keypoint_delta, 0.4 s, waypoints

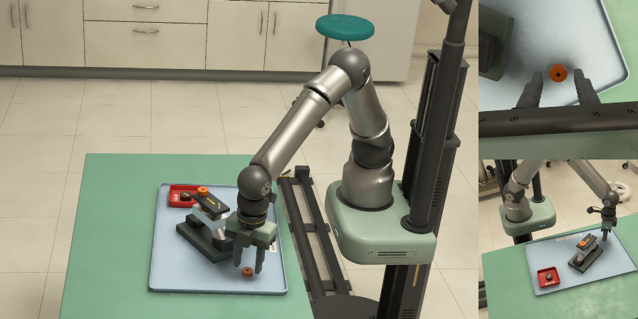R 87 1069 1476, 0 100 0, 90 0 -43, 44. Camera 1106, 3 47 88, 100 -6 0

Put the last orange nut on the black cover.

R501518501531499484466499515
